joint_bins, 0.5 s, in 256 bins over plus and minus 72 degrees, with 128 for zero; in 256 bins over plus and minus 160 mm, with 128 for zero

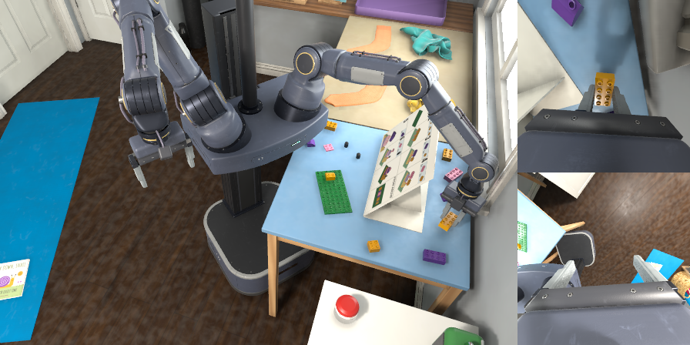R joints 9 -10 -11 102 -21 81 -18, 300 -400 1182, 0 0 -100, 0 -100 0, 110. L joints 17 72 -13 46 5 57 80, 625 362 810, 4 -17 -98, 97 22 0, 31. Torso joints 588. Base. Camera 956 -507 1886, -58 31 -75, 50 86 -3

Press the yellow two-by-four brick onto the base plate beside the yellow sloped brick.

128 128 128 128 128 128 128 255 116 106 126 140 119 142 116 1 128 128 128 128
